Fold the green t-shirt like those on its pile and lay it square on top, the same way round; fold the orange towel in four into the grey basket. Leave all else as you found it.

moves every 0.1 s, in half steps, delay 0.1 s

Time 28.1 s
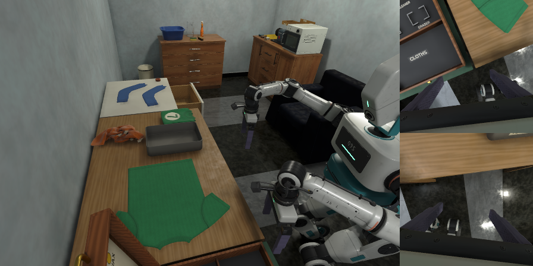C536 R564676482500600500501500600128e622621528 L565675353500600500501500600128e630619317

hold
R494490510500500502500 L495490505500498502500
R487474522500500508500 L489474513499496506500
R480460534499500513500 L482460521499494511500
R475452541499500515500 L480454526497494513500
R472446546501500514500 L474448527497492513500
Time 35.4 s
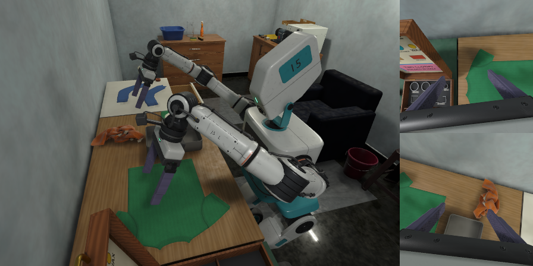C536 R426627488459590485462498592116e507609530 L469627358464592484465503594116e554597340

R542510479505478495500 L537512524499524494500
R542514479507478494494 L537514526499526494495
R544516479507478494500 L537516526500526492500e516502482
R544518479507478494495 L539518525500526490494
R545522481506476492500 L542522527498528492500
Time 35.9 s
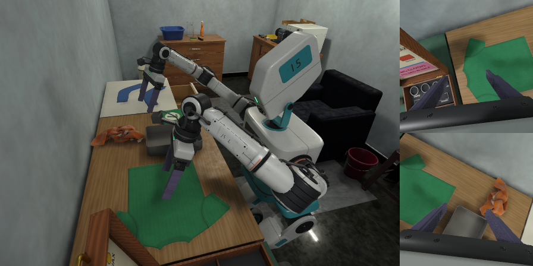C536 R438630483466592483443494582101e508610534 L479631364467594491488505599100e558599334

R545526481506474492494 L542524527498530492495
R547528480506474492500 L541528525500530490500
R547530480507476494494e505506511 L542530527500530490494
R547532480507474494500 L542532527500530492500
R545534483506474492494 L542534527500530492494
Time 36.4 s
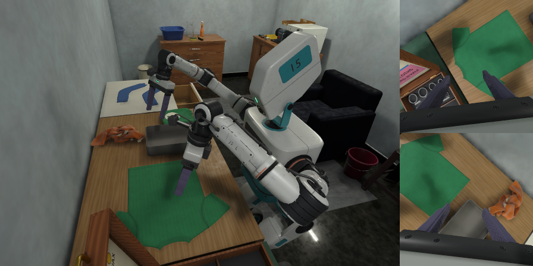C536 R451638477476595482425493566089e509613537 L491638372473596498517507598089e561602328

R543538483506474492500 L540538527498530490500e505510488
R543540483506472492495 L540540527498530490494
R544540485508472492500 L542540527500532490500
R544542485509474494494 L541542525500532490494
R542542486507474494500 L539542523500530492500
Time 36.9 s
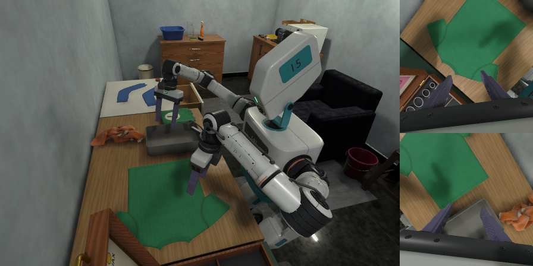C536 R463649472486598485410494544072e508617539 L502649379481598504546505589071e563606324

R540544488506474492494 L539542525500530492494
R539544490506474492500 L539546523498530490500
R537546491507474494494e499510502 L537546524498530490495
R535544491507476494500 L537544524500530492500e497512497
R535544491507476494493 L536544520500530492494
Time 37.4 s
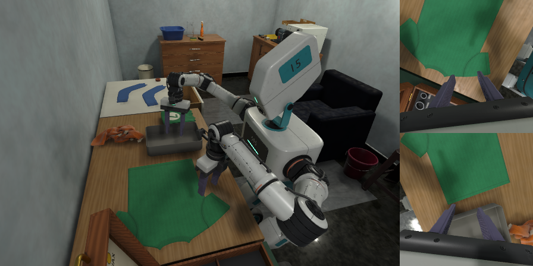C536 R474661469495599489402497520060e508621540 L513661386491599506570502571061e561612322

R533548492507476496500 L533546519497528495500
R532550494506476499493 L531550519495526495494
R530556495506478499500 L531556519495526497500
R526560496504478499494 L529560518497524497495
R524562496504478499500 L527562516497522497500
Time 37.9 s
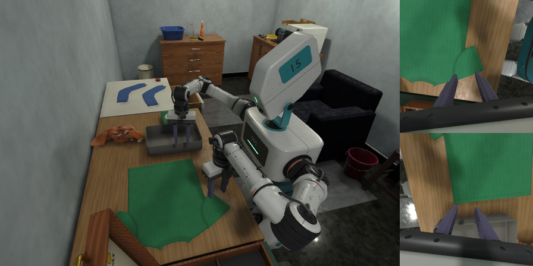C536 R482676467499600495400499497040e506625540 L522675391496600504586501550043e559616322

R524564498504480499495e499514502 L526564514495522497496
R522562499504482501500e498512500 L526562512496522499500
R520558497504484501495e494522499 L522560513498520499496
R518556498504484499500e493522498 L519556512498518499500
R514550499502486500500 L519550510497516497500
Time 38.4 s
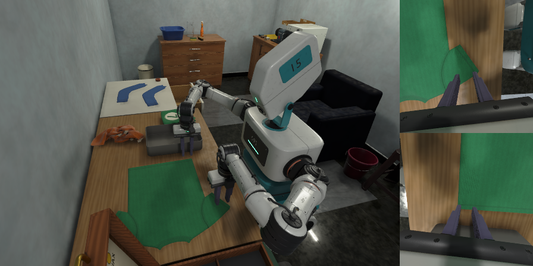C536 R488693467500600499402500479030e505631541 L529693395499600501595500532036e554623323

R508528500502492501500 L512528507500510498500
R504508499 L502508501500504500500
hold
hold
R498500500 L500500500
R498506500 L500506500
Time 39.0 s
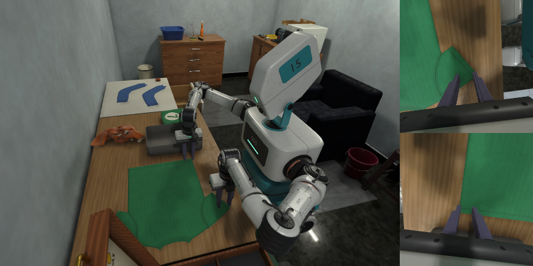C536 R490698466500600500403500474030e504633540 L531698396500600500597500526036e551626324

R498514500 L498510500
R498518500 L498510500
R496516499 L498506499
R498510499
R500506500 L498502500
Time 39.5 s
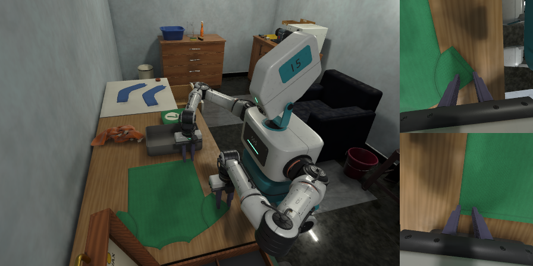C536 R489701467500600500403500474030e504635540 L530700396500600500597500526036e551627324

R500504500 L500504500
R500506500 L500504500
R500506500 L500504500
R500504500 L500504500
hold
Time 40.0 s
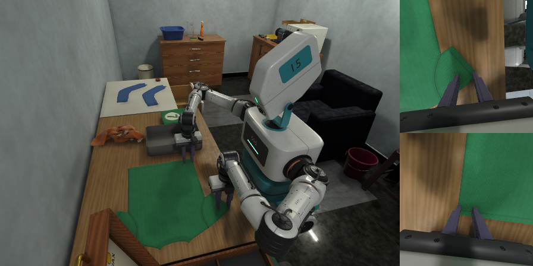C536 R489703466500600500403500474030e504635540 L530701396500600500597500526036e551627324

R500502500
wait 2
L500504500
R500504500 L500510500
R500506500 L500512500
L500508500
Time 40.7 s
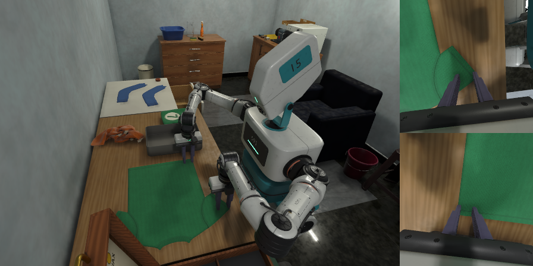C536 R489703466499600500403500475030e504635540 L530702396500600500597500526036e551628324

R500506500 L500504500
hold
L500504500
hold
L500504500
hold
hold
R500508500
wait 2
R498506500500500498494 L498506500500500500493
R496506499 L496504499
